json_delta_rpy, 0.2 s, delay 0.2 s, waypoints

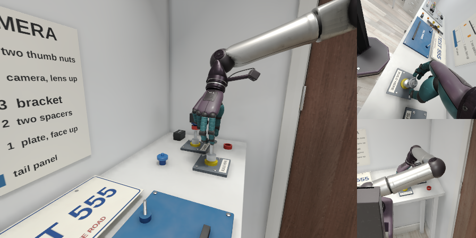R 433 -179 98, 2 -16 -99, -4 99 -16, 36, tips 15 21 124, 24 72 126, 6 72 125, -10 41 62, -22 40 55. Base. Camera 241 272 259, 56 -80 -22, -82 -58 1

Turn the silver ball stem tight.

{"arm": {"position": {"x": -0.8, "y": 1.8, "z": 4.3}, "rotation": {"roll": -8.8, "pitch": 0.2, "yaw": 47.6}, "thumb": {"thumb_x": 0.2, "thumb_y": -0.6, "thumb_z": 0.0}, "index": {"index_x": 0.2, "index_y": -0.4, "index_z": 0.0}, "middle": {"middle_x": 0.0, "middle_y": 0.1, "middle_z": 0.0}, "ring": {"ring_x": 0.0, "ring_y": -0.2, "ring_z": 3.2}, "little": {"little_x": 0.1, "little_y": -0.2, "little_z": 2.6}}, "base": {"forward": -0.5, "left": -0.4, "turn_left": 0.0}}
